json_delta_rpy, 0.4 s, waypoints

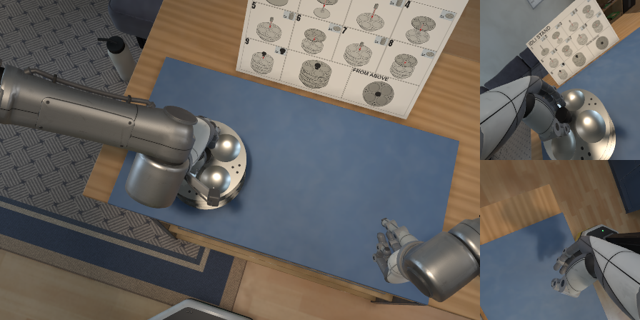R 520 -279 133, 64 37 -67, -58 -34 -75, 16, tips 16 34 134, 25 67 135, 7 67 135, -11 43 71. L 550 103 168, 0 0 -100, -100 2 0, 35, tips 14 -25 134, 27 -76 135, 7 -76 135, -11 -46 61. Base. Camera 314 -44 1039, 27 8 -96, 30 -95 0

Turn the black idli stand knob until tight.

{"right": {"position": {"x": 0.0, "y": 0.0, "z": -0.1}, "thumb": {"thumb_x": -0.4, "thumb_y": -0.2, "thumb_z": 0.0}, "index": {"index_x": -0.3, "index_y": 0.0, "index_z": -0.7}, "middle": {"middle_x": 0.0, "middle_y": -0.1, "middle_z": 0.0}, "ring": {"ring_x": 0.0, "ring_y": 0.0, "ring_z": 0.5}}, "left": {"position": {"x": 0.4, "y": 0.1, "z": -0.8}, "rotation": {"roll": -0.1, "pitch": 0.2, "yaw": 32.4}, "grip": 0.33, "thumb": {"thumb_x": 0.0, "thumb_y": -1.0, "thumb_z": 0.0}, "index": {"index_x": -0.8, "index_y": 0.4, "index_z": 0.0}, "middle": {"middle_x": 0.0, "middle_y": 1.1, "middle_z": 0.0}, "ring": {"ring_x": 0.0, "ring_y": 2.5, "ring_z": 9.0}}}
